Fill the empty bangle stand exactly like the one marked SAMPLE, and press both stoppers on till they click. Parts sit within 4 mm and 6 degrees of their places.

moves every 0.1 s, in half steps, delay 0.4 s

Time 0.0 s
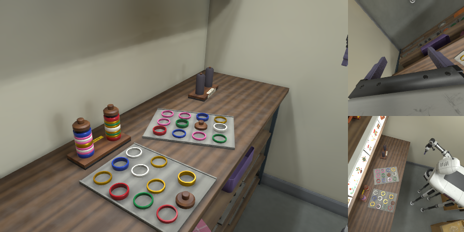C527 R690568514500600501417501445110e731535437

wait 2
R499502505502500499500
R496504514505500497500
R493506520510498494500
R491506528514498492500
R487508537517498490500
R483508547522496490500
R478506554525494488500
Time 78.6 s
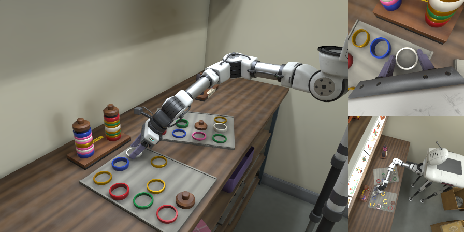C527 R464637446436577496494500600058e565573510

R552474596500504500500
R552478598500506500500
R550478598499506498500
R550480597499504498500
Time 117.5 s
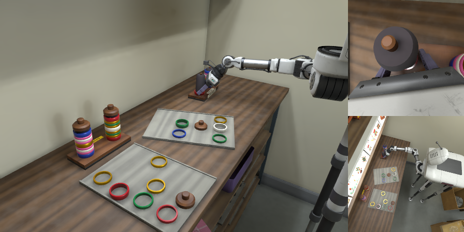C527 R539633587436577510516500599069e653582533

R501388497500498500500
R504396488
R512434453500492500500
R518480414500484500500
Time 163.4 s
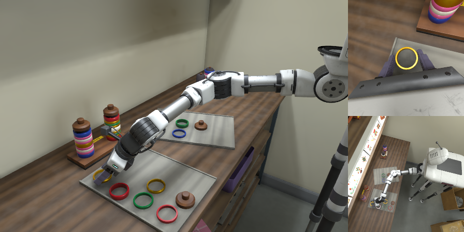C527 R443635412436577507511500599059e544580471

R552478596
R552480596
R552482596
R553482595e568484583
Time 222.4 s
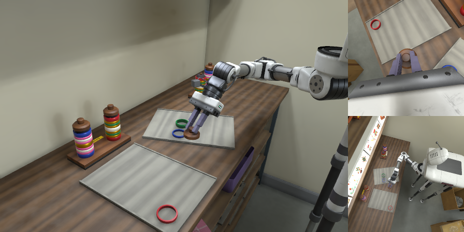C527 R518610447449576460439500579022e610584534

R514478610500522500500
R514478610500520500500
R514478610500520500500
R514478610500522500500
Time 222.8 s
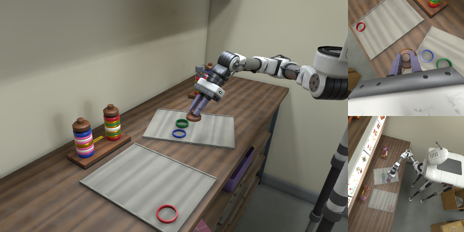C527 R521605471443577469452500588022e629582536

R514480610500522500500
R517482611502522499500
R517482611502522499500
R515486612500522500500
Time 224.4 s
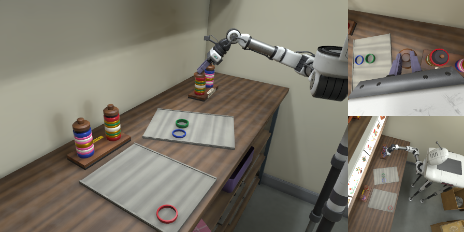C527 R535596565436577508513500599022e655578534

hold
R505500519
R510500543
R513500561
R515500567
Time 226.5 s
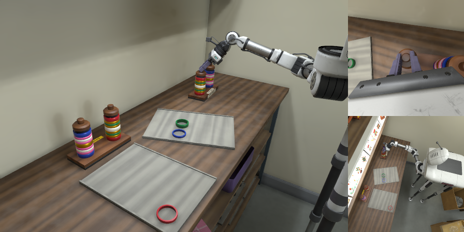C527 R539603587435575511515499599022e652581534

R498502501
R498496501
hold
hold
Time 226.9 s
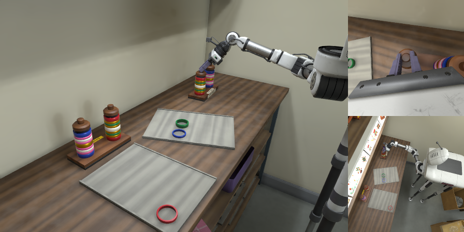C527 R539603587436576510515499599022e651581534

hold
R500500500500500500500
hold
hold
hold
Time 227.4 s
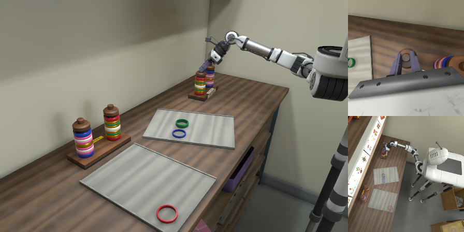C527 R539603587437577510515500599022e651580534

R500500500500500500540
R498498501500500500540
R498496501499500503540
R498496501499500503540
R500500500500500500540
R500500500500500500540
R500500500500500500540
R500500500500500500537
hold
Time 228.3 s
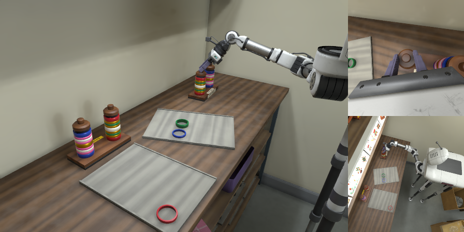C527 R539602587436576510515500599052e651580534

hold
hold
hold
R500502500
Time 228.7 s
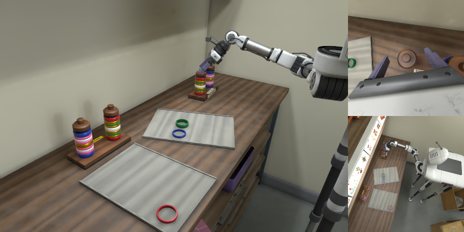C527 R539602587436576510515500599109e651580534

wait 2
R500502500
R500492500
R500464500
R508436499
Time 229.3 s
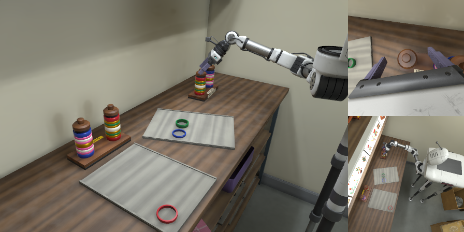C527 R539602587436576510515500599110e651580534

R528416496
R549412494
R565418490
R567436490
R552454491
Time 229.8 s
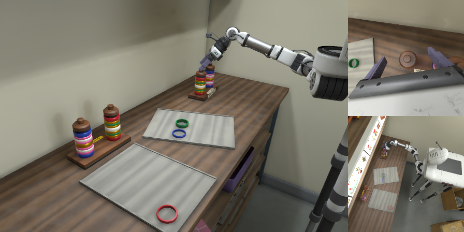C527 R540593587436576510515500599110e652574535

R533472496
R514488497
hold
R500500500
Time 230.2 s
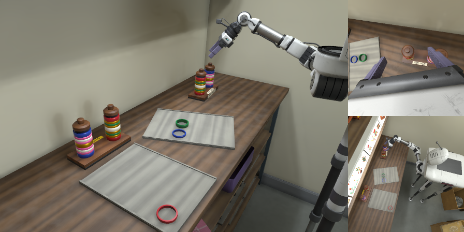C527 R552578585436576510515500599110e659569533

hold
hold
hold
hold
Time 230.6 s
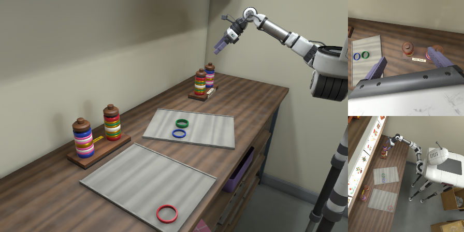C527 R556575584436576510515500599110e662567532

hold
hold
hold
hold
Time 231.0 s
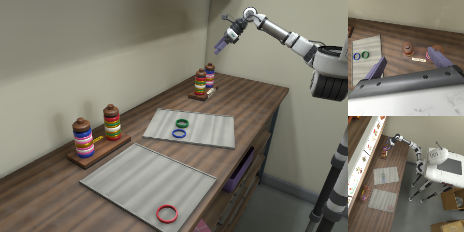C527 R557575584436576510515500599110e662567532

hold
hold
hold
hold
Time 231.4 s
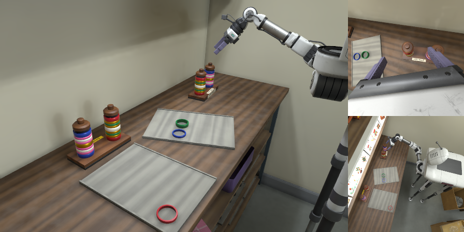C527 R557575584436576510515500599110e662567532

done
